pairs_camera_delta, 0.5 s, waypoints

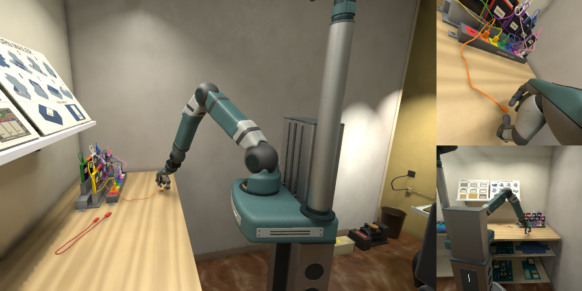R -299 235 1164, 0 97 25, -78 -16 61, 12, tips 17 28 106, 17 66 108, 7 44 74. Base. Camera 501, 3 -98 -20

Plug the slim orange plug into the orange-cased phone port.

position x=-17 y=+8 z=+12 rotation rx=+13.4 ry=-17.8 rz=-11.7 grip=-9 thumb thumb_x=+0 thumb_y=+4 thumb_z=+0 index index_x=+1 index_y=-8 index_z=+0 middle middle_x=+0 middle_y=+0 middle_z=+0 | base forward=+0 left=+0 turn_left=+0.0
